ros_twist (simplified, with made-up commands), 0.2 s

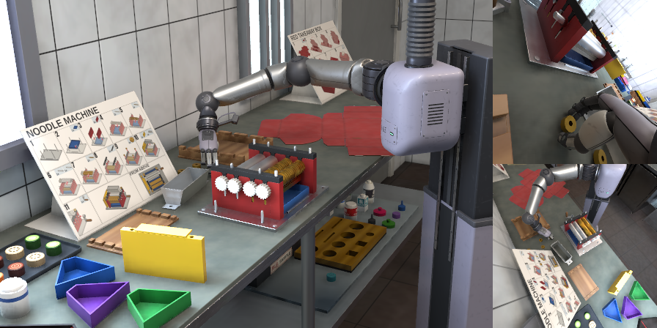R 510 -348 16, 1 0 -100, 25 97 1, 31, tips 12 17 104, 20 61 105, 6 61 106, -8 34 55. Base. Camera 867 1461 714, -23 -91 -35, -97 26 -3

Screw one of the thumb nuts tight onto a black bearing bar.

twist: {linear: {x: 0.000, y: 0.000, z: 0.000}, angular: {x: 0.00, y: 0.00, z: 0.00}}
gripper: {position: 0.021}
thumb: {thumb_x: 0.004, thumb_y: 0.026, thumb_z: 0.000}
index: {index_x: 0.000, index_y: -0.025, index_z: 0.000}
middle: {middle_x: 0.000, middle_y: -0.030, middle_z: 0.000}
ring: {ring_x: 0.000, ring_y: 0.000, ring_z: 0.000}
cmd_vel: {linear: {x: 0.000, y: 0.000}, angular: {z: 0.00}}
